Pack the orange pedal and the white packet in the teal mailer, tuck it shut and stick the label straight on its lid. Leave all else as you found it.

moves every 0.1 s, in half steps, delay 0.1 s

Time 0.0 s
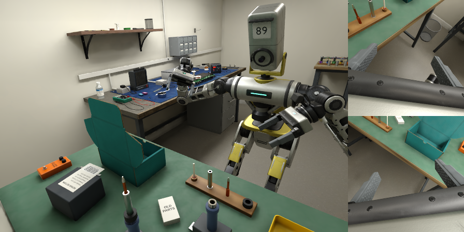C523 R503572482480551417408461498110e511604567 L575592403417555508510501599110e663620392

hold
R500496500 L500496500
R500482500e500482500 L500482500e500482500
R500466500e500466500 L500466500e502464501
R500454500e499452502 L500454500e498454499
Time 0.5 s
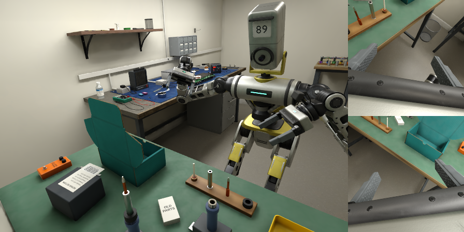C523 R503569482480551417408461498110e511602567 L575589403417555508510501599110e663618391

R500450500e496448503 L500450500e496452495
R500452500e497452501 L500452500e497454496
R500456500e498458499 L500456500e498458499
R500460500e500460500 L500460500e500460500
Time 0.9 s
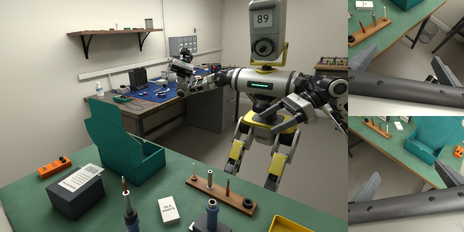C523 R503558482480551417408461498110e510591567 L575579403417555508510501599110e662608391

R500462500e502464501 L500462500e502462501
R500472500e504474497 L500472500e507468508
R500486500e505490496 L500486500e507482508
Re503498499
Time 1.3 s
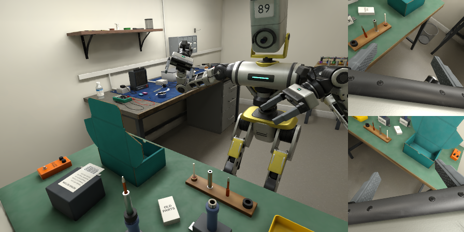C523 R503551482480551417408461498110e511583567 L575572403417555508510501599110e663600391

hold
hold
hold
R509506491491484488500 L509504496499498493500
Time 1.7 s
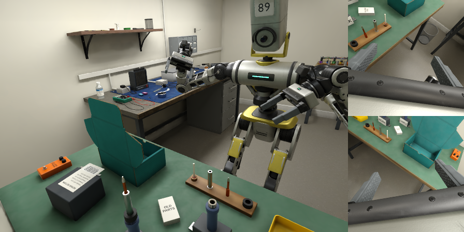C523 R503551482480551417408461498110e511583567 L575572403417555508510501599110e663599392

R519514483481468473500 L520508493500496484500
R527524476472452464500 L524508490499496481500
R534530471470440460500 L526508490500494479500
R542542466486432464500 L534512489500494475500
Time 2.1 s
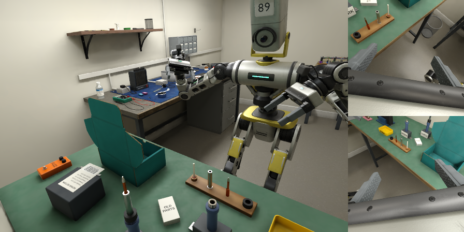C523 R508555478514538409405479477110e514594562 L579573401423564506508500600110e664596390

R546552466509432475500 L539514487500494470500e518456480
R538554473538454494500e454444493 L540512486500492470500e527446481
R525552480558480512500e443404507 L536510488499492472500e528446483
R512548486563504522500e450388516 L535510490500494475500e523452488
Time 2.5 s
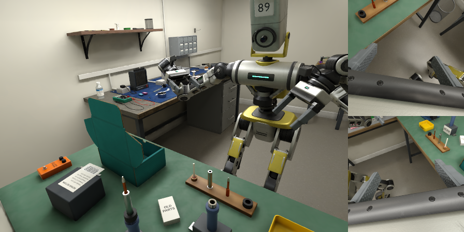C523 R516566471554545429420499439110e511594557 L587576398438579502502499600110e668587386

R503542490560522524500e462402506 L534510489499494477500e519458490
R499536493554534526500e467438477 L532510488499494477500e516460493
R497534494552548527500 L528508491501496478500e513462493
R496530495547558526500 L527508492500496479500e516464495
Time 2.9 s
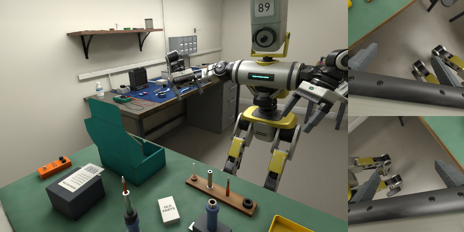C523 R517575469532580450411508456110e501574556 L594578396454589499497499600110e673577383

R495522497536556522500e475470447 L525506491499496481500e511472497
R495514497525546516500e482468462 L523504492500496484500e502480497
R498508499513526510500e490478481 L513502498e501490498
Le502496501
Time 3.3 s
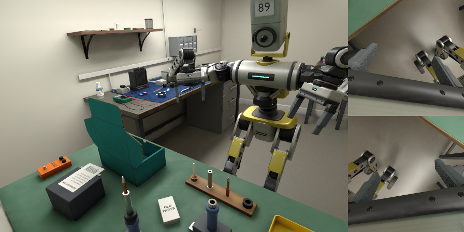C523 R516579469503594466400500493110e496568545 L600579395466594498494500600110e675571383

R500500500 L500500500500500500500
hold
hold
hold
B500500498
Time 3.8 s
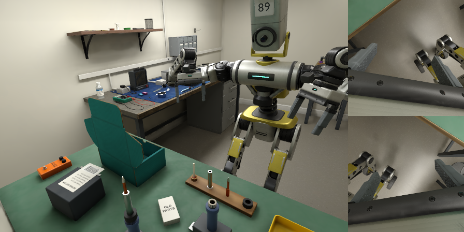C523 R516579468502594466400500494110e496567545 L600579395466594498494500600110e675570383

B500500492
B500500483
B500500473
B500500465
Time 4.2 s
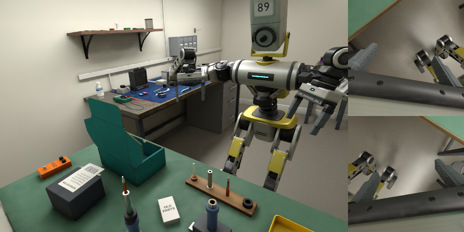C523 R516579471501594466400500497110e497567548 L597579395466594499497500600110e672570381

R499500502 B500500457
L497500501 B500500449
B500500442
B500500436
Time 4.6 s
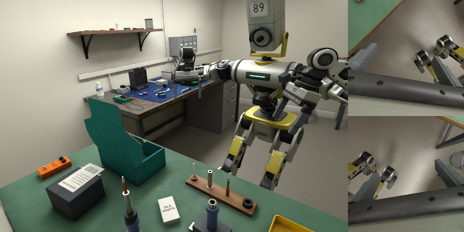C523 R513579484497594466400500509110e504567563 L584579398466594503510500600110e657570375

B500500431
B500500427
B500500424
B500500421
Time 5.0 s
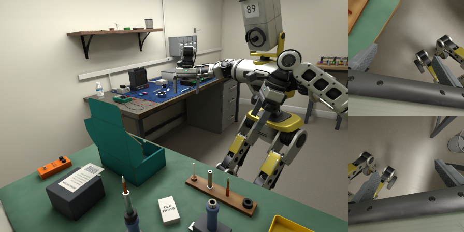C523 R513579506490594467405500530110e520567585 L564579407467594510530500595110e630570369

R502500501 B500500419
B500500419
B500500420
B500500422
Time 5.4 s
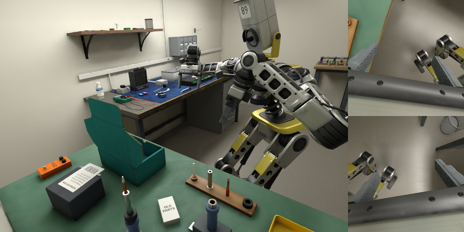C523 R518579531482594471415500552110e545567606 L544579423471594518552500585110e599570370

B500500424
B500500428
B500500433
B500500439
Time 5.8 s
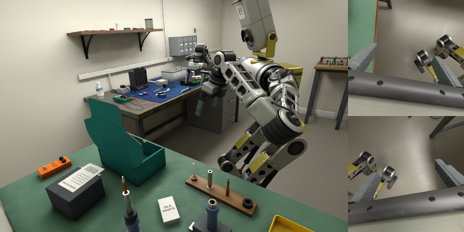C523 R529579553476594476429500571110e572567619 L528579442476594524571500571110e569570377

B500500445
B500500452
R498500499 B500500459
B500500467
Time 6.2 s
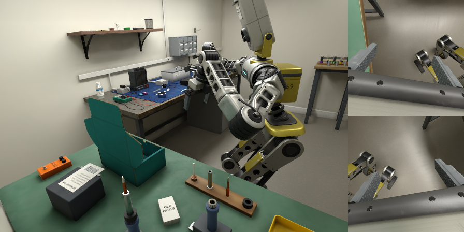C523 R539579567472594480442500582110e593567625 L520579458480594528582500558110e550570387

L501500498 B500500476
B500500486
R498500499 L499500497
B504500504
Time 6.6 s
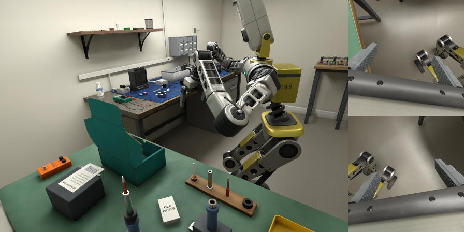C523 R545579573470594483449500586110e603567627 L518579465483594530586500551110e541570392

B510500513
B517500522
R498500499 B524501530
L501500498 B531501538
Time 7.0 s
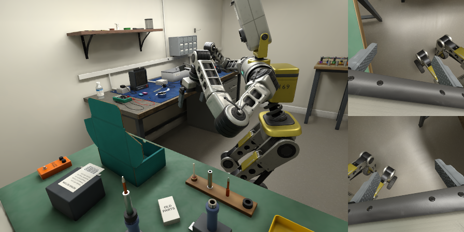C523 R538579571471594482446500584110e595567627 L515579462481594529584500554110e542570391

B537502546
B542502554
B547502561
R499500497 B552503566
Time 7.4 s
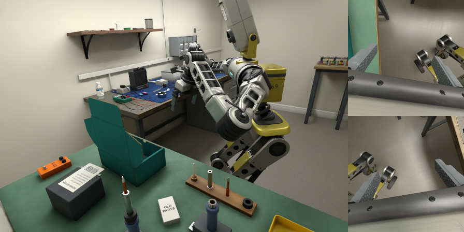C523 R514579563474594478435500576110e561567625 L505579451478594526576500565110e542570384

B556504570
L499502497 B559504574
R498500499 L501502498500498500500 B561504578
L500500500 B563505580
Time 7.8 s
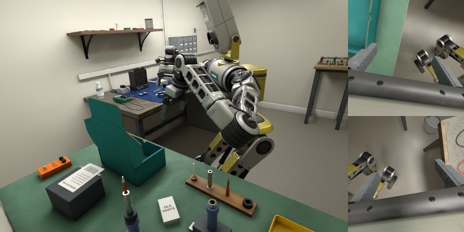C523 R478579543479594473420500560110e511567614 L494579432473594521560500580110e544570374

B563505581
B563505581
B563505580
B561505578
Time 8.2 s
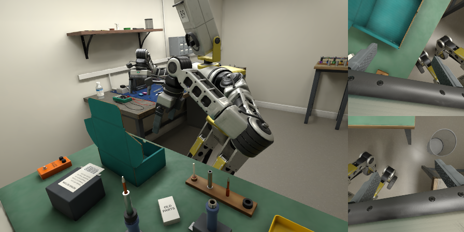C523 R443579511487594469408500539110e458567588 L486579408468594513538500592110e549570364

B559504575
B556503571
B552503566
B547503560
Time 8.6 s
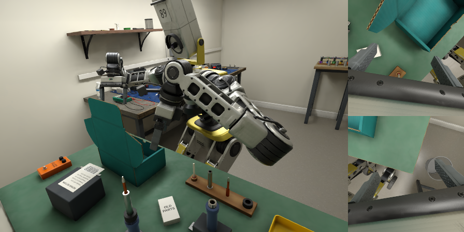C523 R419579474494594466401500516110e415567552 L484579383466594505516500599110e555570355

B542502554
R501500503 B537502547
B531501539
L500500500 B524501531
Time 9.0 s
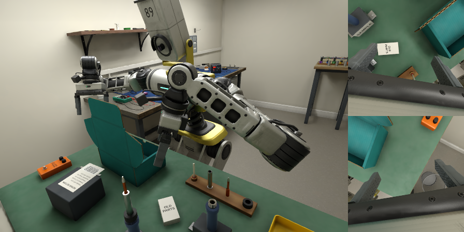C523 R407579444500594466400500500110e390567521 L486579366466594500499500600110e561570350

B517500523
B510500514
R501500503 L499500502500502500500
hold
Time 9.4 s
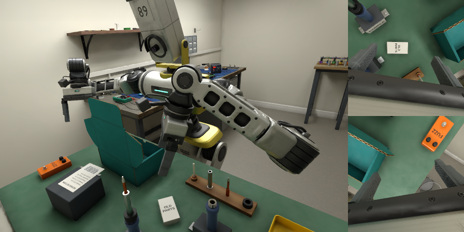C523 R403579431502594466400500493110e381567506 L488579358466594497492500600110e564570348

hold
hold
R496502500500502500477 L500502500
R478512506500512500500 L501514498500496500500e518496505
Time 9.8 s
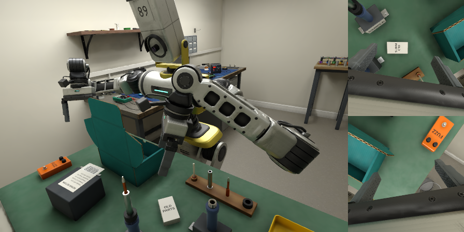C523 R404579431502594466400500492110e381567507 L488579359466594498493500600110e564570348

R457524511503526499500 L501528494501494498500e529486509
R434538507503540499500 L502536492501492498500e528494511
R422548496503550499500 L503540490499490497500
R427550471503554499500 L504550489499488497500
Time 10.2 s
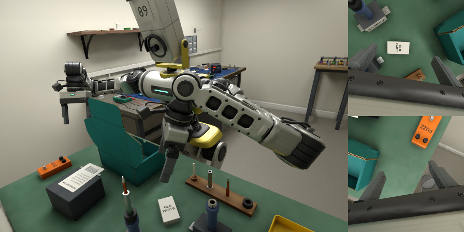C523 R395584432497594467401500511087e383567512 L488585357466594497489499599110e568569350

R441548442503554499500 L504554489501486498500
R456546423503550499500 L504550489501488498500
R468542418503546499500 L503544490501490498500
R479534431502538501500 L502536492499490497500
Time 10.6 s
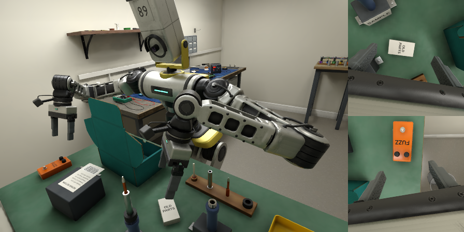C523 R381595422486595473412501548087e381573502 L489596355469595494479500598110e573571352

R487524449502528501500 L501530494498492499500
R493510471500516500500 L501518498500496500500
hold
hold
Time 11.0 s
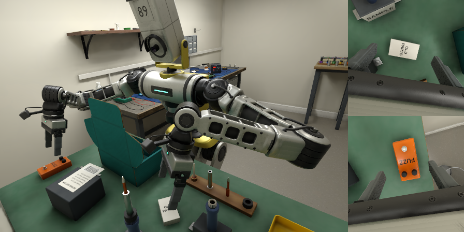C523 R378601410481596478425500566087e381577488 L490602354470595492474500597110e575572353

R500500500
R498504499500500500497 L499504497500500500497
R494526494 L499524497
R489550491500500500497 L500548500500500500497
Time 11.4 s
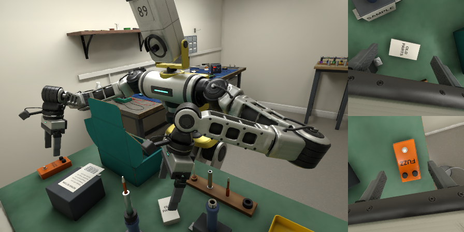C523 R377602410481596478425500566084e381577488 L489603353470595492474500596107e575572353

R489562491 L502562501
R493562496500500500497 L502566501500498500497
R497556498 L500558500
R498546499499500502497 L500544500500500500497
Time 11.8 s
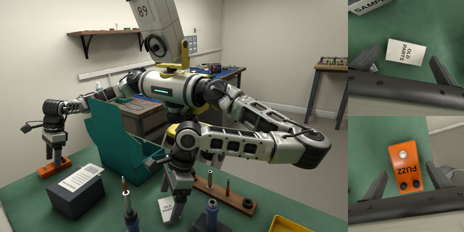C523 R375615409481596478425500566078e382581490 L490616353470595492473500596101e577574356

R500526500 L500524500
R502508501500500500497 L500506500500500500497
hold
R500500500500500500497 L500500500500500500497
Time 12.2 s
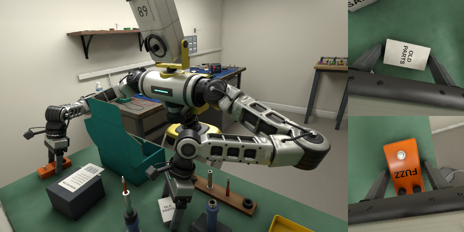C523 R375620409481596478425500566072e383583491 L490621353471595492473500596095e578575356

R500498500
R500498500500500500497 L500500500500500500497
hold
R500500500500500500497 L500500500500500500497
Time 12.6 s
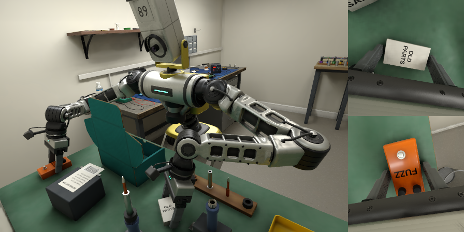C523 R375620409480596478425500566066e383583491 L490621353471595492473500596089e578575356

hold
R500500500500500500497 L500500500500500500497
hold
R500500500500500500497 L500500500500500500497
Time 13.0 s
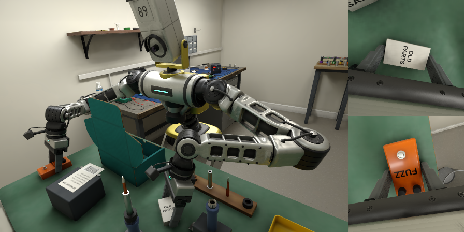C523 R375620409480596478425500566060e383583491 L490621353471595492473500596083e578575356

hold
R500500500500500500497 L500500500500500500497
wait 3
R500498500 L500496500
R500482500 L500476500
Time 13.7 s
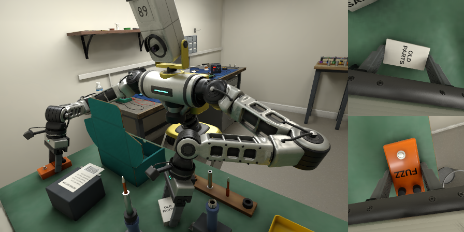C523 R375620409480596478425500566056e383583491 L490621353471595492473500596079e578575356

R500462500 L497452501500502500500
R499440502 L491430500500512500500
R498426503500498500500 L480418498500524500500
R496420507500496500500 L470412500500536500500
